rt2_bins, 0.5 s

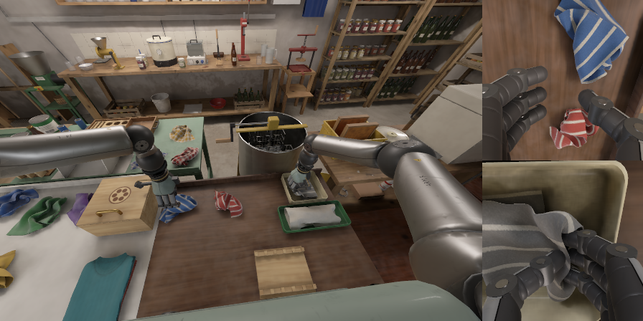R 593 -357 45, 0 -1 -100, -7 100 -1, 0, tips 0 -6 142, 23 4 145, 0 11 147, -23 4 145. L 507 232 186, -1 0 -100, 100 -1 -1, 32, tips 0 26 145, 23 -24 147, 0 -24 146, -23 -24 147. Base. Camera 136 -9 776, 68 -8 -73, -11 -99 0

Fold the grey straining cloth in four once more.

0 129 132 130 128 128 125 255 128 129 128 128 127 128 128 128 128 128 127 128 128 128 128 128 128 128 190 128 128 128 128 128 128 128 128 128 128 128 128 128 128 128
